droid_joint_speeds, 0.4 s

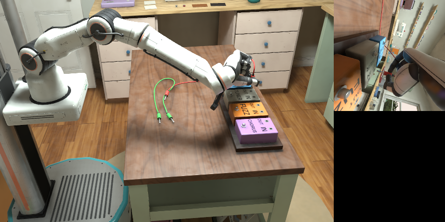R joints 24 60 56 55 86 151, 884 -104 986, 89 24 -39, -23 97 8, 0, tips 25 51 154, 26 80 157, 9 64 88, -14 62 79, -32 59 72. Torso joints 495. Camera 492 -1195 1605, 3 82 -57, 100 -6 -3

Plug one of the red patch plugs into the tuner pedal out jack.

[0.00, 0.01, 0.00, 0.01, 0.01, -0.01, 1.00, 0.000, 0.000, 0.000, 0.000, 0.000, 0.000, 0.000, 0.000, 0.000, 0.000, 0.000, 0.000, 0.000, 0.000, 0.000, 0.000]
